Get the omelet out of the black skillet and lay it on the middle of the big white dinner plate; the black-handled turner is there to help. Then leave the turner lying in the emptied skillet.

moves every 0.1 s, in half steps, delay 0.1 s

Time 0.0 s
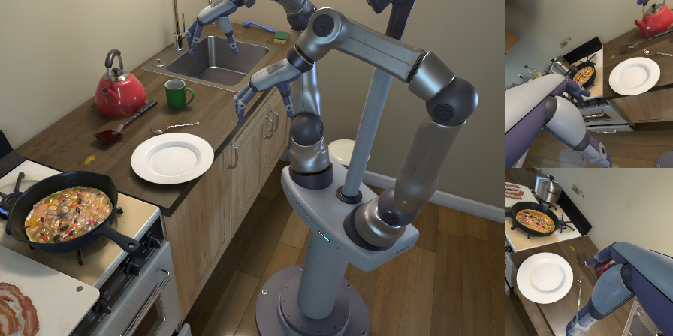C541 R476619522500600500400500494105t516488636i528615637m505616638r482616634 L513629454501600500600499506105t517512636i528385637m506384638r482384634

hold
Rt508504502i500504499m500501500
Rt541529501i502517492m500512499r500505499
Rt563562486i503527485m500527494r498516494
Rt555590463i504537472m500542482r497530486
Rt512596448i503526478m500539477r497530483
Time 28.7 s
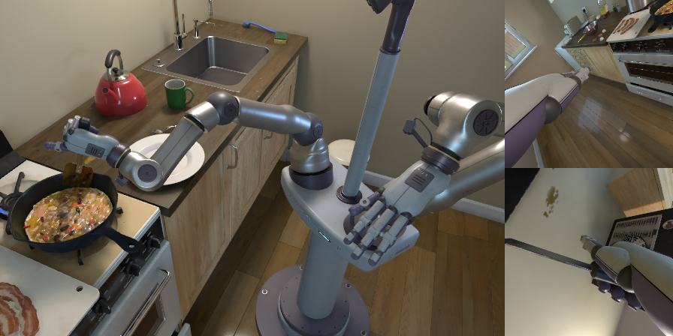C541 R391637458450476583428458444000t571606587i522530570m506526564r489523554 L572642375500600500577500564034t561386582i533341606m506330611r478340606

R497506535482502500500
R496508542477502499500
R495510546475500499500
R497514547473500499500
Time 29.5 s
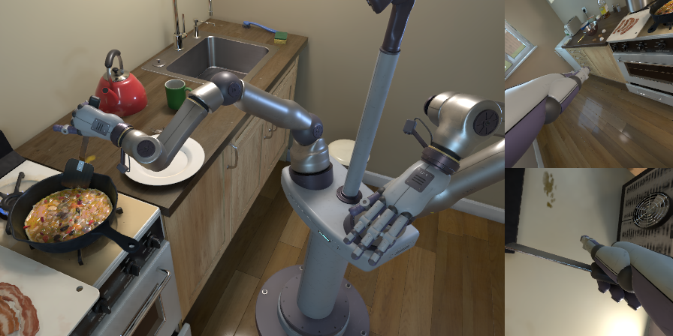C541 R391643476450510586427442464000t571606587i522530571m505526564r489523554 L572642376500600500577500564034t561386582i533341606m506330611r478340606

R490544539462498494500
R484544534465496491500
R482538524471494490500
R484528511482494491500
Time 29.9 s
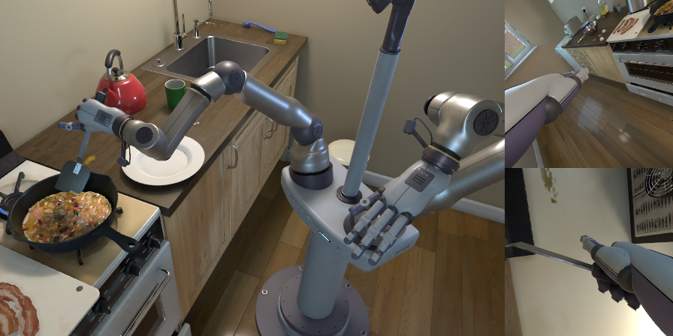C541 R388652485449535579424439478000t571606587i522530571m506526564r489523554 L572642376500600500577500564034t561386582i533341606m506330611r478340606

R490516502491496496500
hold
R499506494
hold
R499506494
R495512497495498497500
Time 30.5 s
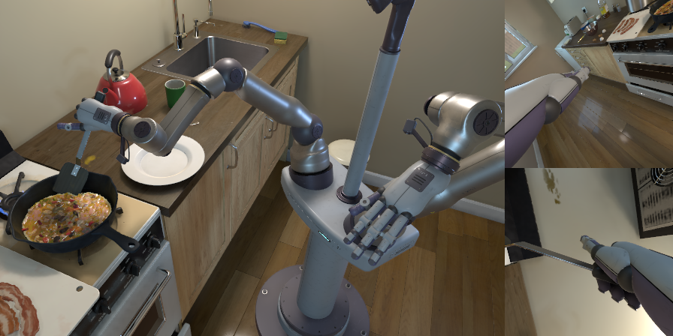C541 R386654486449541575423439481000t571606587i522530571m506526564r489523554 L572642376500600500577500564034t561386582i533341606m505330611r478340606

R492520502491496494500
R489528504486494493500
R487534507482494491500
R485536507482492489500
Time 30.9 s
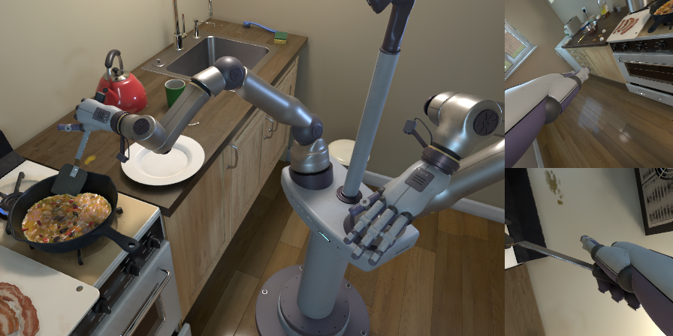C541 R385658488448549570421441483000t571606587i522530571m505526564r489523554 L572642376500600500577500564034t561386582i533341606m506330611r478340606

R481536506482490489500
R478538502482488489500
R478536500483488489500
R482522500488490492500
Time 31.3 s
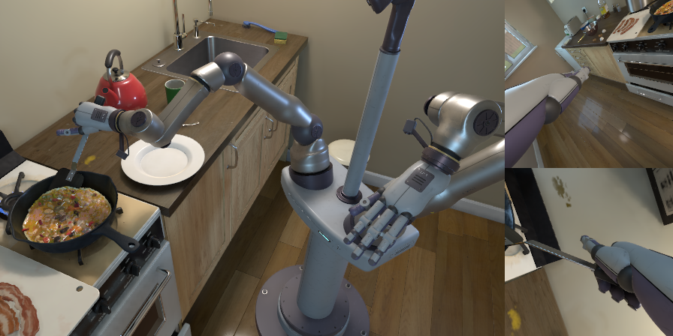C541 R380667489448563558418445485000t571606587i522530570m505526564r489523554 L572642376500600500577500564034t561386582i533341606m506330611r478340606

R486516501493494495500
R494508499495496497500
hold
hold
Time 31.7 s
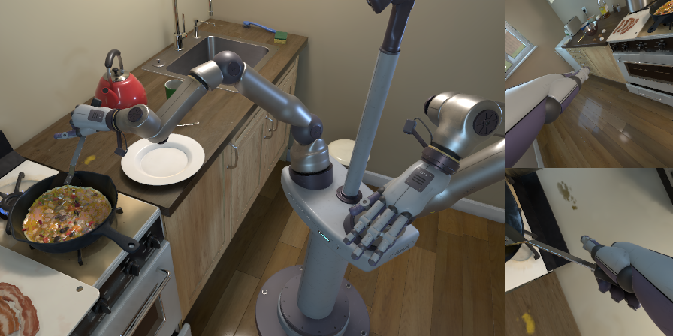C541 R378669488448568551417447485000t571606587i522530570m506526564r489523554 L572642376500600500577500564034t561386582i533341606m506330611r478340606

R498500500502496500500
R496498501500492498500
R494502501497488496500
R490506502495484495500
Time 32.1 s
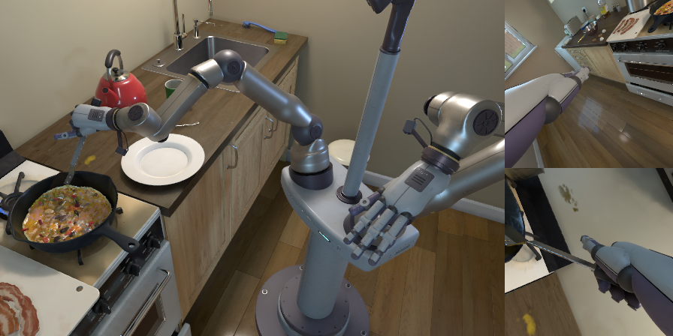C541 R378669488447569549417447483000t571606587i522530570m505526564r489523554 L572642376500600500577500564034t561386582i533341606m505330611r478340606

R488510502493482495500
R486516501489480494500
R487522498486478493500
R489522498488480492500
